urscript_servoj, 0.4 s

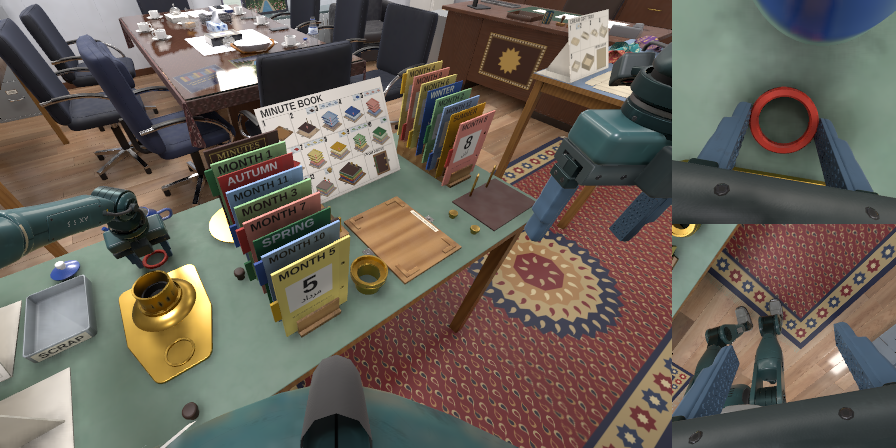R joints 107 66 -82 125 -70 105 -119, 340 -262 376, 0 0 -100, 0 -100 0, 85. L joints 71 40 -106 42 -88 52 -140, 586 449 21, 17 12 -98, 56 -83 0, 57. Torso joints 477. Base. Head 0 45. Camera 111 0 608, 71 0 -70, 0 -100 0
servoj([1.8759, 1.1578, -1.4316, 2.1730, -1.2243, 1.8390, -2.0749]) # right
rq_move(59) # right
servoj([1.2451, 0.6933, -1.8421, 0.7360, -1.5319, 0.8995, -2.4383]) # left
rq_move(124) # left
set_torso([0.477])
set_base([0.000, 0.000, 0.0000])
set_head([0.0010, 0.7815])

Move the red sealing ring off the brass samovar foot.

servoj([1.3700, 0.7727, -1.9125, 0.8931, -1.5341, 0.9518, -2.3706]) # left
rq_move(146) # left
